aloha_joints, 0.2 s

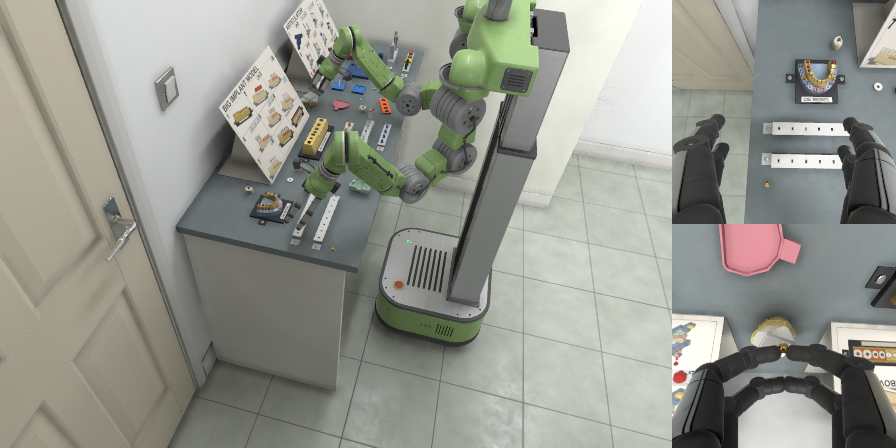R joints 5 2 50 82 138 130 35, 613 -217 77, 50 5 -86, -11 99 0, 4, tips 18 -10 130, 18 10 131, -18 6 129, -18 -6 129. L joints 47 -11 73 78 127 165 162, 443 459 127, 46 0 -89, 0 -100 0, 126, tips 18 74 147, 18 -74 147, -18 -74 147, -18 74 147. Torso joints 567. Base. Camera 121 1421 1085, 16 -68 -71, -96 -26 3
[0.819, -0.186, 1.267, 1.359, 2.222, 2.882, 2.831, 1.00, 0.018, 0.074, 0.147, 0.018, -0.074, 0.147, -0.018, -0.074, 0.147, -0.018, 0.074, 0.147, 0.083, 0.038, 0.869, 1.427, 2.417, 2.274, 0.603, 0.03, 0.018, -0.010, 0.130, 0.018, 0.010, 0.131, -0.018, 0.006, 0.129, -0.018, -0.006, 0.129, 0.567, 0.000, 0.000, 0.000]

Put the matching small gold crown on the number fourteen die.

[0.819, -0.184, 1.264, 1.360, 2.222, 2.881, 2.833, 1.00, 0.018, 0.074, 0.147, 0.018, -0.074, 0.147, -0.018, -0.074, 0.147, -0.018, 0.074, 0.147, 0.015, -0.102, 0.945, 1.533, 2.319, 2.363, 0.608, 0.00, 0.018, -0.005, 0.128, 0.018, 0.002, 0.126, -0.018, 0.000, 0.126, -0.018, 0.000, 0.125, 0.567, 0.000, 0.000, 0.000]
